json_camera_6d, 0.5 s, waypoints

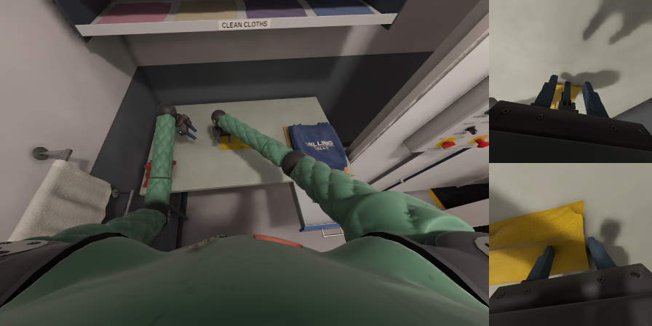R -136 -149 1090, 2 49 87, -100 6 0, 60. L -305 -177 991, 40 38 83, -6 -89 44, 45. Base. Head 0 58. Camera 1665, 0 -52 -85
{"right": {"position": [-0.136, -0.149, 1.090], "rotation": [0.051, 0.867, -0.495, -0.998, 0.056, -0.005], "gripper": 0.060}, "left": {"position": [-0.305, -0.177, 0.991], "rotation": [-0.915, 0.230, 0.332, -0.065, -0.895, 0.442], "gripper": 0.045}, "base": [0.000, 0.000, 0.000], "head": [-0.002, 1.013]}

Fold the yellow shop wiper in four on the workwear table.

{"right": {"position": [-0.129, -0.147, 1.093], "rotation": [0.045, 0.869, -0.493, -0.998, 0.061, 0.016], "gripper": 0.043}, "left": {"position": [-0.305, -0.177, 0.991], "rotation": [-0.915, 0.230, 0.332, -0.065, -0.895, 0.442], "gripper": 0.045}, "base": [0.000, 0.000, 0.001], "head": [-0.003, 1.010]}
